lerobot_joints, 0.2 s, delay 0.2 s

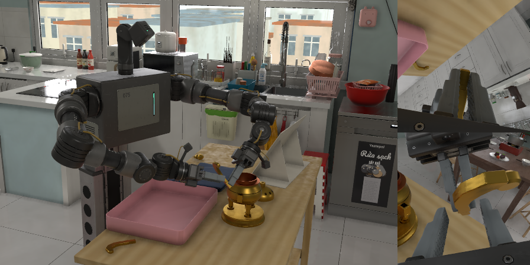R joints 85 36 -115 113 15 -26 -127, 592 -25 250, 60 76 -25, 77 -46 44, 40. L joints 85 20 -81 73 -59 22 18, 618 7 236, -3 -71 -70, 77 -46 43, 11. Torso joints 771. Base. Camera 1530 -1134 842, -66 70 -28, 73 69 2
{"right_j1.pos": 84.7, "right_j2.pos": 36.2, "right_j3.pos": -114.8, "right_j4.pos": 113.5, "right_j5.pos": 15.3, "right_j6.pos": -25.7, "right_j7.pos": -126.7, "right_grip.pos": 37, "left_j1.pos": 84.9, "left_j2.pos": 19.8, "left_j3.pos": -81.5, "left_j4.pos": 72.7, "left_j5.pos": -59.0, "left_j6.pos": 21.7, "left_j7.pos": 17.7, "left_grip.pos": 10, "t1.pos": 771.1, "forward.pos": 0.0, "left.pos": 0.0, "turn_left.pos": 0.0}

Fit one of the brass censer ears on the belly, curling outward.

{"right_j1.pos": 84.7, "right_j2.pos": 36.1, "right_j3.pos": -114.7, "right_j4.pos": 113.4, "right_j5.pos": 15.3, "right_j6.pos": -25.7, "right_j7.pos": -126.6, "right_grip.pos": 0, "left_j1.pos": 84.8, "left_j2.pos": 19.9, "left_j3.pos": -81.4, "left_j4.pos": 72.7, "left_j5.pos": -58.9, "left_j6.pos": 21.8, "left_j7.pos": 17.7, "left_grip.pos": 0, "t1.pos": 771.2, "forward.pos": 0.0, "left.pos": 0.0, "turn_left.pos": 0.0}
